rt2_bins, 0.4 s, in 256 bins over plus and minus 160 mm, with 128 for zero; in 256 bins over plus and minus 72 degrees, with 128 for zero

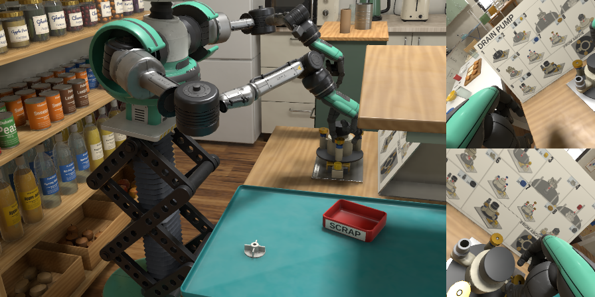R 581 -59 95, 0 -1 -100, 100 8 0, 21, tips 20 20 125, 15 68 126, 6 43 74, -10 40 66, -21 39 60. L 500 185 172, 1 0 -100, -100 -7 -1, 18, tips 15 -23 124, 15 -70 125, 6 -44 75, -10 -40 66, -21 -39 59. Base. Camera 685 -1207 558, -33 86 -39, 94 34 -5

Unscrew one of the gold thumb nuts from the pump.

0 124 107 128 128 128 127 223 128 130 128 128 128 128 128 128 128 128 128 128 128 128 128 128 128 128 128 128 128 207 128 128 128 128 128 128 128 128 128 128 128 128 128 128 128 128 128 128
